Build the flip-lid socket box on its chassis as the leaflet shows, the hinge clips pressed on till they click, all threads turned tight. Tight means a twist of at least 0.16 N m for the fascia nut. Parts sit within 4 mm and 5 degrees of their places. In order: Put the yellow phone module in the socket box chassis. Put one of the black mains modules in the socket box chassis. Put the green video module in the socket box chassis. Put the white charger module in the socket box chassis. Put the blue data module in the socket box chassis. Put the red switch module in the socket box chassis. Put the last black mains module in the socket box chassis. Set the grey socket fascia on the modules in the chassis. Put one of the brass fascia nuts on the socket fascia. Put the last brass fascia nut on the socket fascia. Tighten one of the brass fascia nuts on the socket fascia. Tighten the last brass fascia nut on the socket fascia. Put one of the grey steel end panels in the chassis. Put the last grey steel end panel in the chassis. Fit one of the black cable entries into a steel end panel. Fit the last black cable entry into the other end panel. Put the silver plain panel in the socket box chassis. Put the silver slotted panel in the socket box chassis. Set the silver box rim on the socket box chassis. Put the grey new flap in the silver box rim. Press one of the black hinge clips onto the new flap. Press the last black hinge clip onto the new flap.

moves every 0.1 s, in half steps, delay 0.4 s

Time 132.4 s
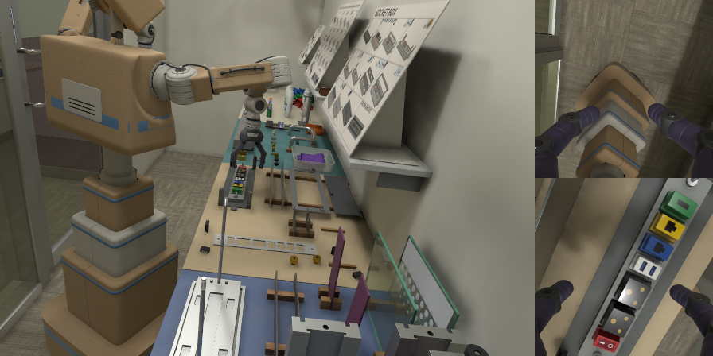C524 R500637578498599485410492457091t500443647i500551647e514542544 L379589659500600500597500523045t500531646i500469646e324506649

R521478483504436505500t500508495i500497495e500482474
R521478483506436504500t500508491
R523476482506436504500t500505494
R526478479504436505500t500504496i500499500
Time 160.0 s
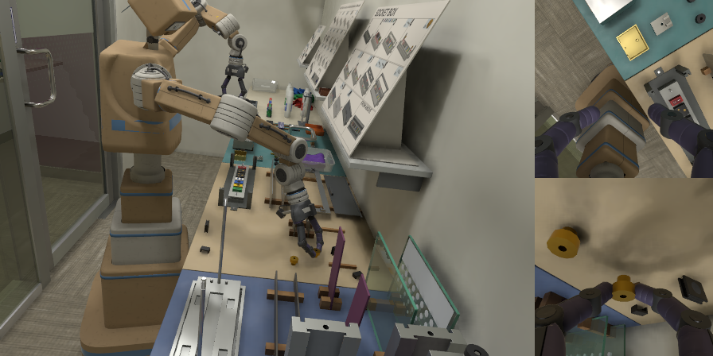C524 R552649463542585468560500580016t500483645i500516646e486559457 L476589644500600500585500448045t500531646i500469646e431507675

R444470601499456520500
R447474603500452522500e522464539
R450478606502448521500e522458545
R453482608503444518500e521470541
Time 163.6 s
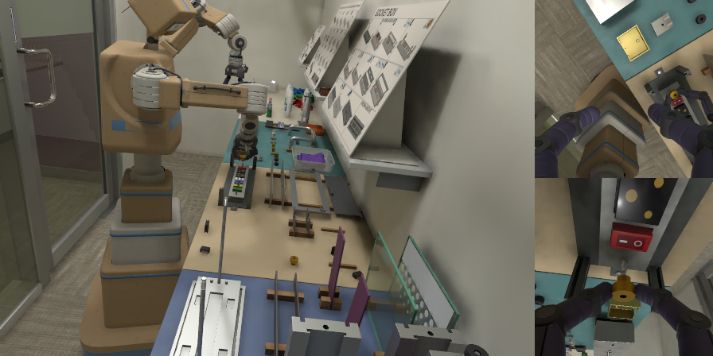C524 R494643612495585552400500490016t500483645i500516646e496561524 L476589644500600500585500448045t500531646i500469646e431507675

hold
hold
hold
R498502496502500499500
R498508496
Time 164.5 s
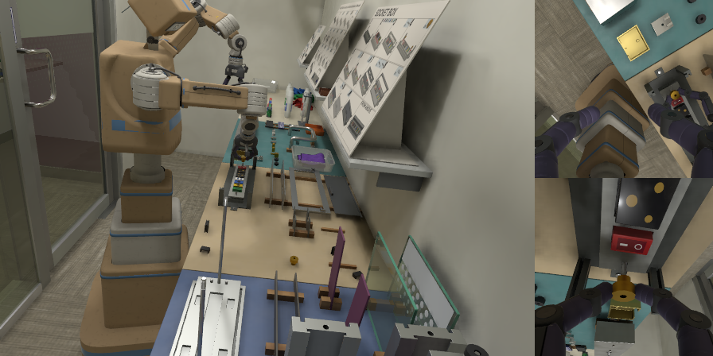C524 R494643611495585553400501490016t500483645i500516646e497562523 L476589644500600500585499448045t500531646i500469646e431507675

hold
R498500496e499496503
R498504496
R499506498
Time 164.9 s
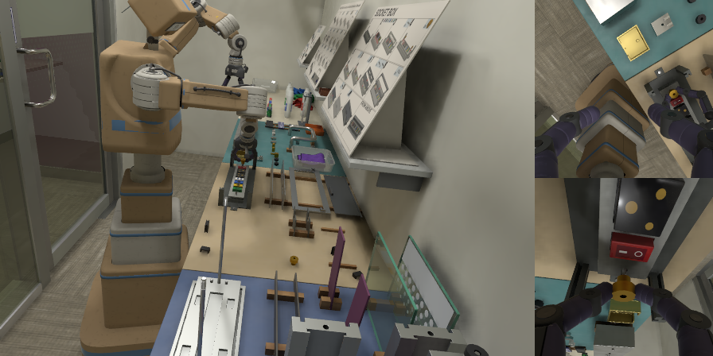C524 R494645611495585553400501490016t500483645i500516646e497563523 L476589644500600500585499448045t500531646i500469646e431507675

R499506498t500512495i500482493
R499502498t500504499i500494498
Rt500499500i500501500
Rt500497500i500503500
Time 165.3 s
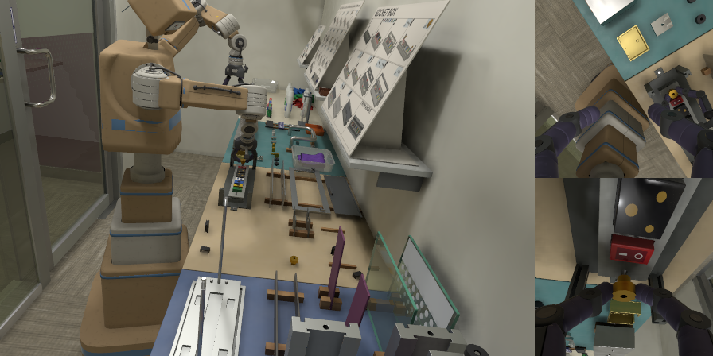C524 R494646611495585553400501490016t500483645i500516646e496563523 L476589644500600500585499448045t500531646i500469646e431507675

Rt500496500i500504500
hold
Rt500499500i500503500
Rt500499500
R498494496i500502500
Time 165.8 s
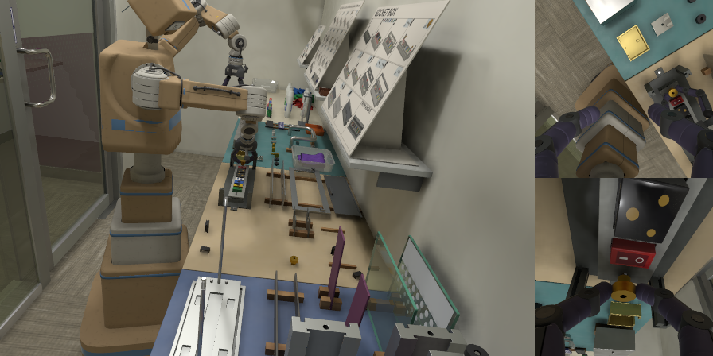C524 R494647611495585553400501490020t500481645i500518646e496564524 L476589644500600500585499448045t500531646i500469646e431507675

R498484494t500499500
R499472492
R499466492t500499500
R499468492
R500476494
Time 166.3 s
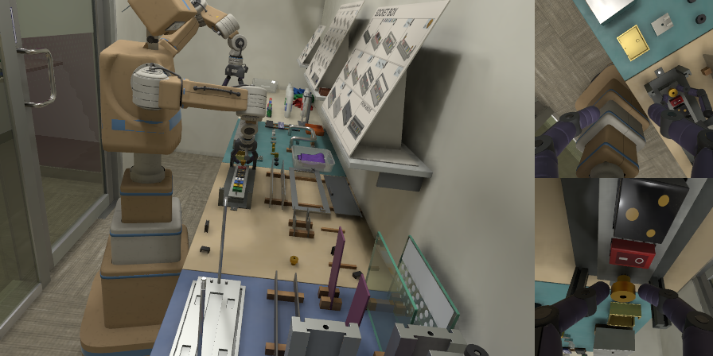C524 R494647611495585553400501490027t500478645i500522646e496564523 L476589644500600500585499448045t500531646i500469646e431507675

hold
hold
hold
R502488484t500497500i500503500
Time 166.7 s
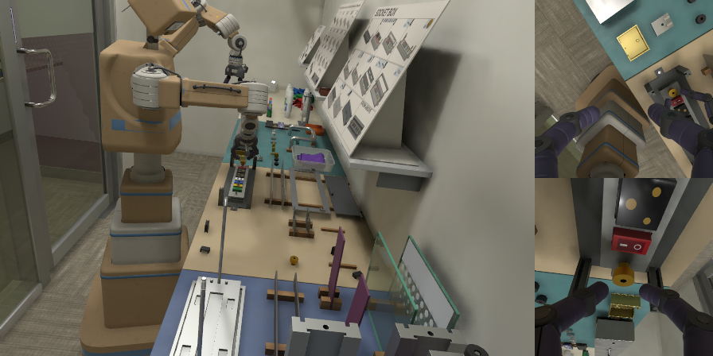C524 R495641610496585553400501490029t500477645i500523646e497560522 L476589644500600500585499448045t500531646i500469646e431507675

R506480467
R511476457
R513480452498500501500
R514482445496500502500
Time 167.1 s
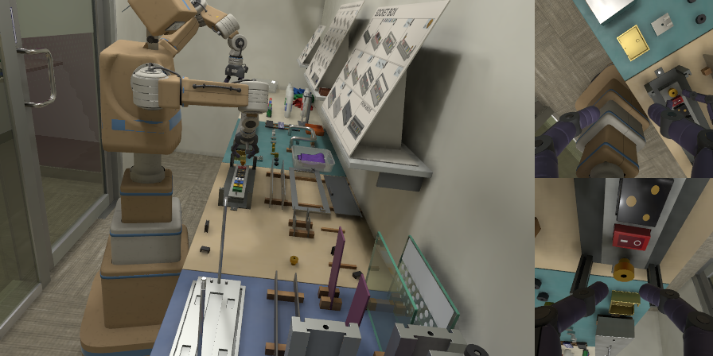C524 R494640609495585553400501490029t500477645i500523646e497559521 L476589644500600500585499448045t500531646i500469646e431507675

R517484435494502500500
R521484418492502501500e504476440
R527484401489502500500e502470426
R529486391489500500500e496468426
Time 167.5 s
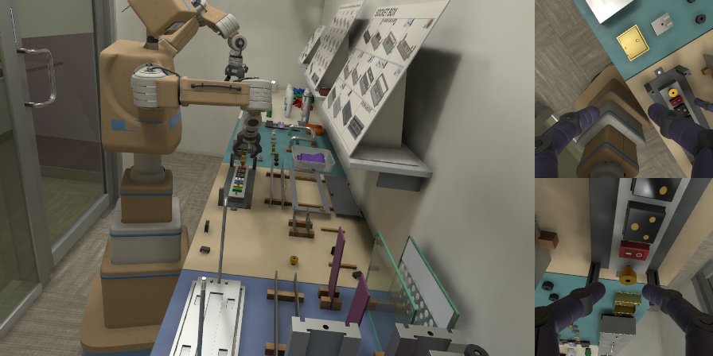C524 R497636600496585552400501491034t500474646i500525646e499556513 L476589644500600500585499448045t500531646i500469646e431507675

R529488391487500501500e493474425
R532490388486502502500e489478431
R531492390485502500500e486480439
R530492393485502500500
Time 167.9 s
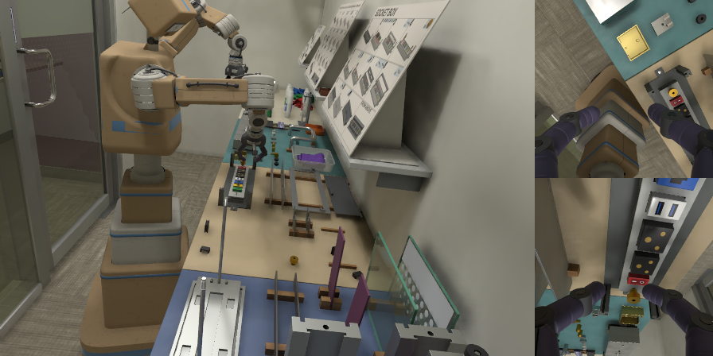C524 R502633583496588547400500492035t500474646i500525646e500551500 L476589644500600500585500448045t500531646i500469646e430507675

R526494405487502501500
R519496425489502500500
R516496439489502500500
R515496442491502499500
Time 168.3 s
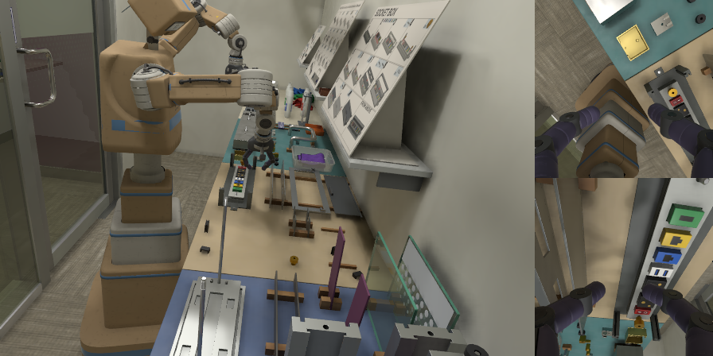C524 R509631559497592539400500493035t500474646i500525646e498546484 L476589644500600500585500448045t500531646i500469646e431507675

R516498438491502499500
R519498430489502500500
R520498427489502500500e488488481
R517498435489500500500
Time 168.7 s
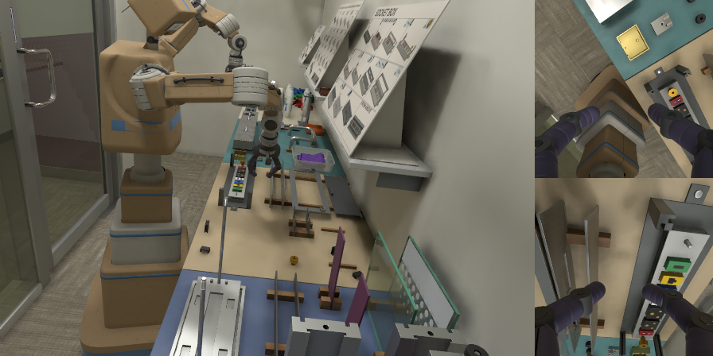C524 R514631543497595532400499495035t500474646i500525646e494544475 L476589644500600500585500448045t500531646i500469646e431507675

R513498447491500499500
R515498442491502499500
R519498430491502499500
R520500427489502500500
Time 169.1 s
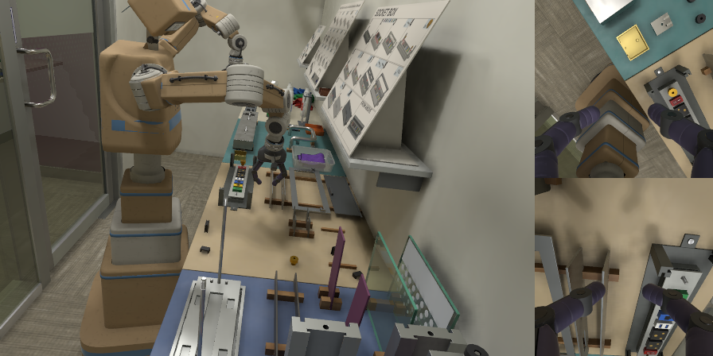C524 R518631528498596526400499496035t500474646i500525646e491542469 L476589644500600500585500448045t500531646i500469646e431507675

R519502430488502498500e494510485
R515500440490502497500
R511500448491502499500
R518502437491502499500
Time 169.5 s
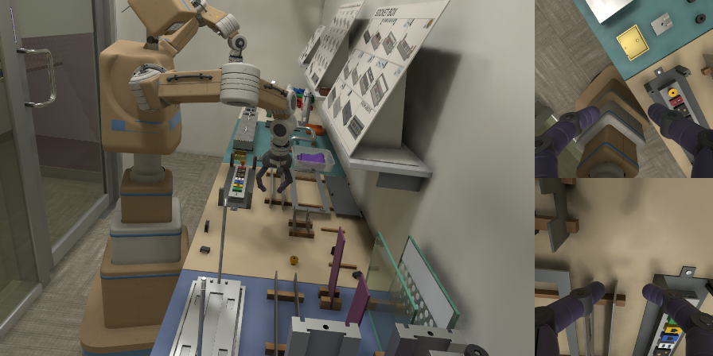C524 R522632515498598520400498497035t500474646i500525646e489541464 L476589644500600500585500448045t500531646i500469646e431507675

R523504419489502500500
R526508403488502498500
R528510394487502499500
R528514394487502499500
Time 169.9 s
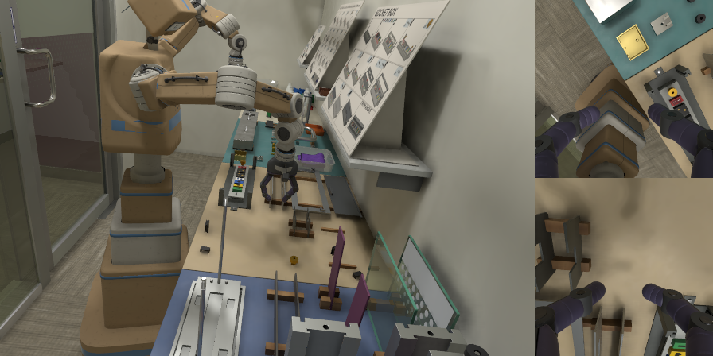C524 R525632502499599514400499498035t500474646i500525646e487543461 L476589644500600500585500448045t500531646i500469646e431507675

R527516401488502498500
R522518416490502497500e508528503
R518518432e509530507
R513520447495500498500e512528513
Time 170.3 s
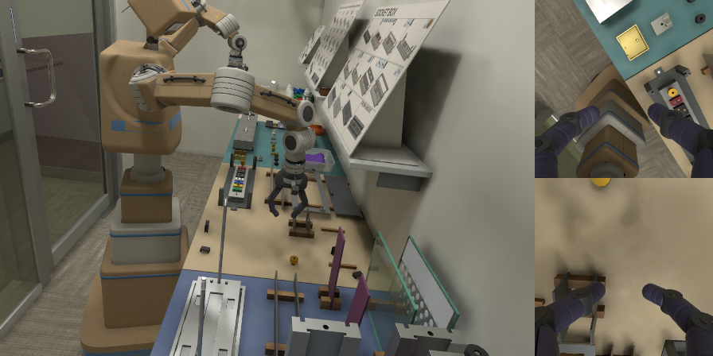C524 R532635481499600507400499500035t500474646i500525646e485544458 L476589644500600500585500448045t500531646i500469646e431507675

R511522459e512528513
R509526468e512530513
R505528474
R502516484
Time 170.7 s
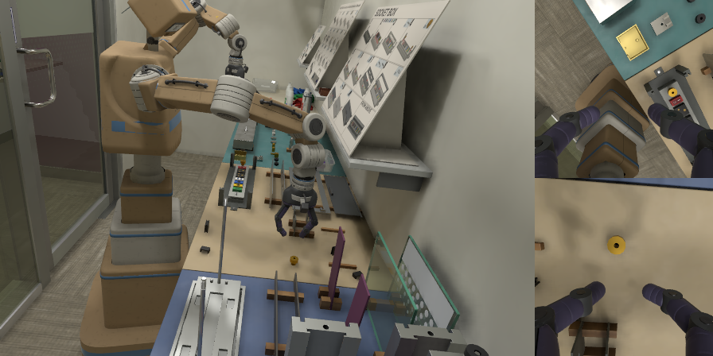C524 R537640464499600502400499501035t500474646i500525646e486548458 L476589644500600500585500448045t500531646i500469646e430507675

hold
hold
hold
hold
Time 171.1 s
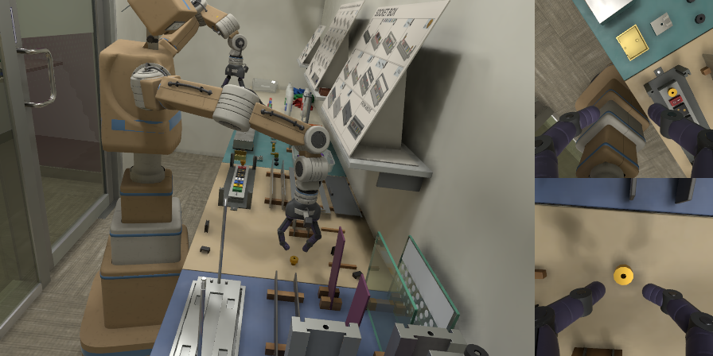C524 R539645457500600501400500501035t500474646i500525646e488554459 L476589644500600500585500448045t500531646i500469646e431507675

hold
R495496504
R494496507
hold
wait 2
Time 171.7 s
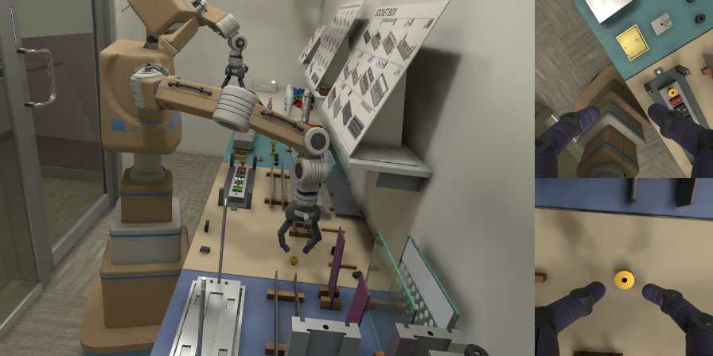C524 R539646456500600501400500501035t500474646i500525646e488554459 L476589644500600500585500448045t500531646i500469646e431507675

R496508502498502501500
R496518502
R499526503
R497530503
R496526502
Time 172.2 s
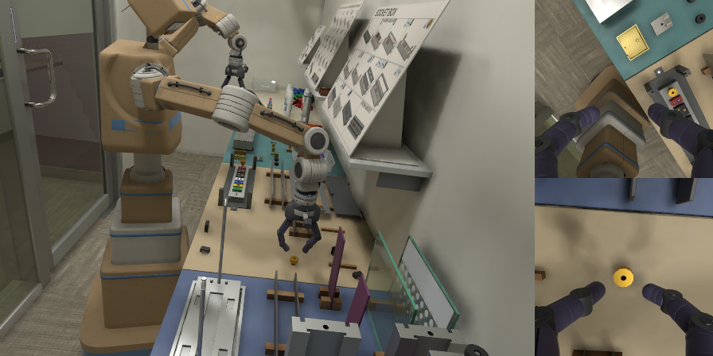C524 R539646457500600501400500501035t500474646i500525646e488554459 L476589644500600500585500448045t500531646i500469646e431507675

R496520502
R496508502e507518506
hold
R496496502500502500500
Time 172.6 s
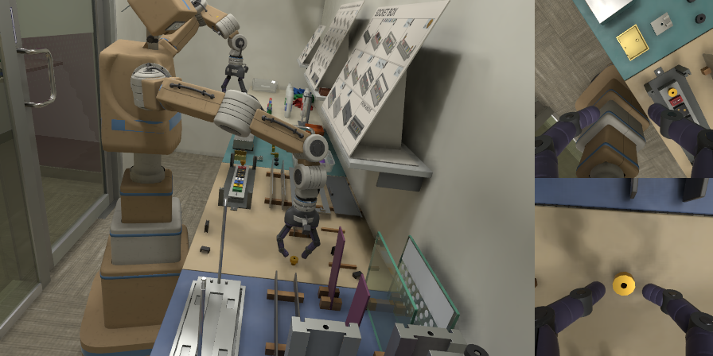C524 R539651457499600500400499502035t500474646i500525646e489558461 L476589644500600500585500448045t500531646i500469646e431507675

Rt500505500i500494500
Rt500511500i500488500
hold
Rt500501500i500497499
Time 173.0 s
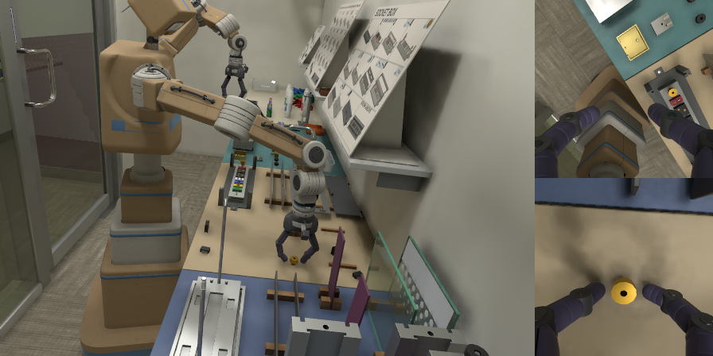C524 R539655457500600500400500502035t500474646i500525646e489561461 L476589644500600500585500448045t500531646i500469646e431507675

Rt500505498i500489496
Rt500512495i500480491
Rt500517493i500477489
R496496502i500479490
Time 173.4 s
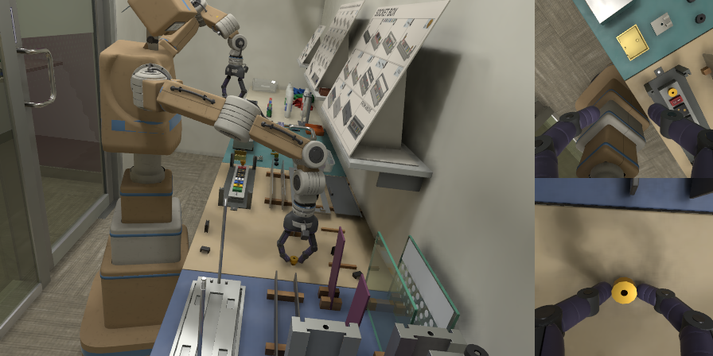C524 R539654457500600500400500502020t500482646i500518647e489561461 L476589644500600500585500448045t500531646i500469646e431507675

Rt500517493i500478490
hold
hold
R496480502 L501510493500494500500t500495500i500505500
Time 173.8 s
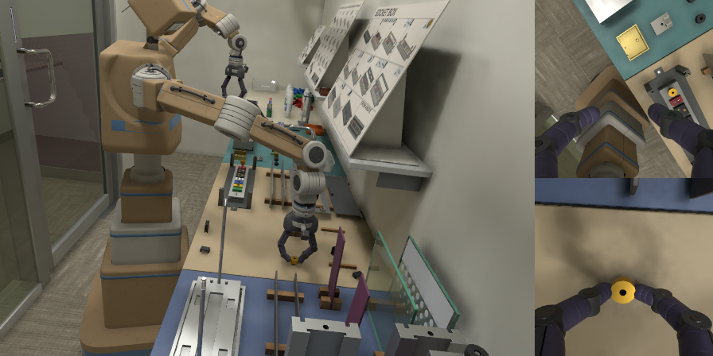C524 R539655457500600500400500502017t500482645i500516646e489561461 L476589644500600500585500448045t500531646i500469646e431507675

R495462504500498500500 L507520484500486500500
R489444515500492500500 L509526479500468500500t500495500i500505500
R480434532500484500500 L511528478499452498500t500499500i500501500
R466434555500468500500 L509530479499442498500t500495499i500508498
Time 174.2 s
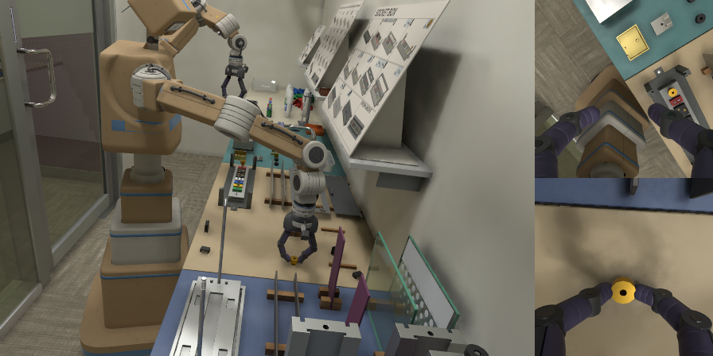C524 R539654457499600500400499502016t500482645i500515645e489561461 L476589644500600500585500448045t500531646i500469646e431507675

R455444574500452500500 L509528479500438500500t500499500i500501500
R449454583500442500500 L510528481500434500500t500494499i500509498
R450464585501438502500e496470502 L510528481499434498500t500500501i500499501
R451472582499436503500e506470515 L510526481499436498500
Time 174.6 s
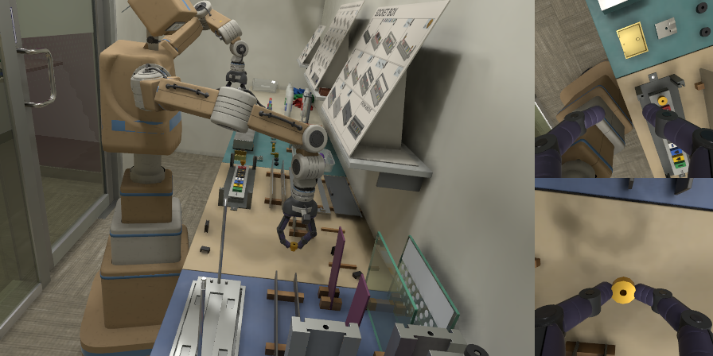C524 R536643461500600500400500494016t500482645i500516645e487554458 L479595639500600500596500472035t500526646i500474646e436510674

R454478577501438502500e510476520 L508524482497436499500
R462484565501448502500e509482516 L508522482498434501500t500501500
R468486554501456502500 L508522482500434500500
R470490549501460502500 L507524484500436500500i500499500e522518485
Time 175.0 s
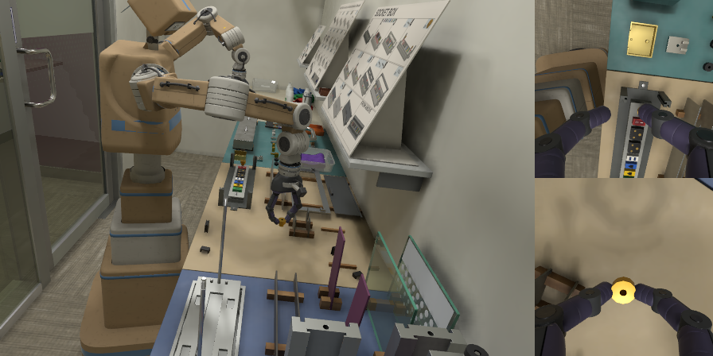C524 R527635478501600500411500454016t500482645i500516645e483548453 L482602635500600501598500519027t500522646i500479646e443514672

R471490551501460502500 L507522484499436498500
R464490560501452502500 L507522484499436498500
R459490569501442502500 L507522484499436498500
R455492576500438500500 L507522486500434500500
